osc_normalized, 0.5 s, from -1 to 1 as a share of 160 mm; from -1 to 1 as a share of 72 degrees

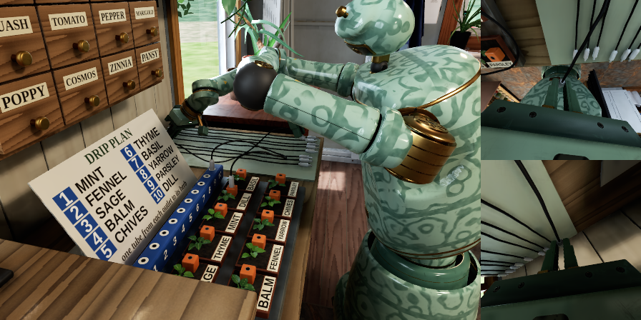R 786 -118 41, 65 0 -76, 30 92 25, 11. L 369 -78 106, -41 10 -91, -39 -92 8, 11. Base. Camera 381 845 463, 15 -88 -44, -99 -17 -1

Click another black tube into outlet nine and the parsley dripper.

[-0.258, 0.060, 0.105, 0.391, 0.143, -0.321, 1.00, 0.138, 0.051, 0.188, -0.098, -0.223, -0.144, 1.00, 0.000, 0.000, 0.000]
